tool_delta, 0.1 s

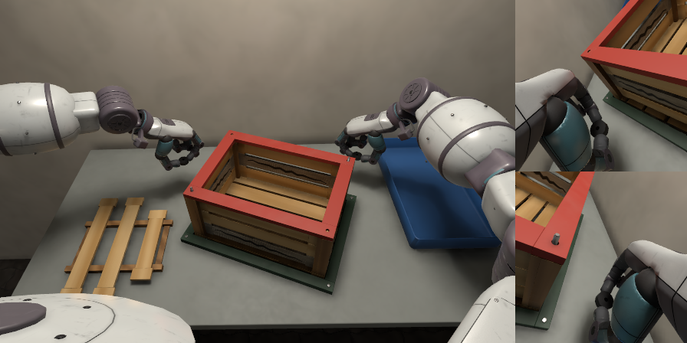R 263 654 697, -1 100 -1, -81 0 58, 11, tips 24 35 133, 26 78 135, 9 56 78. L -233 637 680, -1 100 0, -76 0 -64, 11, tips 25 -36 133, 27 -78 135, 9 -56 79. Base. Camera 764, -2 71 71, 100 3 0

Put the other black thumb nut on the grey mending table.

R499500551499499500489t501504498i501493497m500500500 L499499554500500503489t500496498i501508497m500500500
